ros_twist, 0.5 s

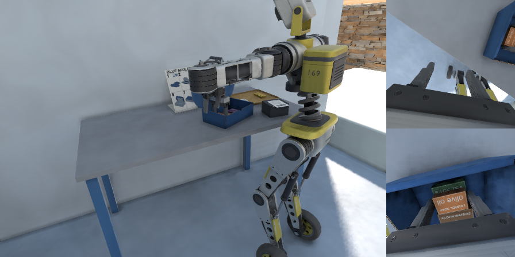R 438 67 40, 0 0 -100, 100 0 0, 72. L 303 277 183, 17 0 -99, 0 -100 0, 70. Base. Camera -431 1036 575, 69 -59 -42, -68 -73 -8

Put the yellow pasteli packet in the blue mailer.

right_twist: {linear: {x: 0.000, y: -0.009, z: 0.105}, angular: {x: 0.00, y: 0.00, z: -0.04}}
right_gripper: {position: 0.068}
left_twist: {linear: {x: 0.000, y: 0.000, z: 0.000}, angular: {x: 0.00, y: 0.00, z: 0.00}}
left_gripper: {position: 0.070}
cmd_vel: {linear: {x: 0.000, y: 0.000}, angular: {z: 0.000}}
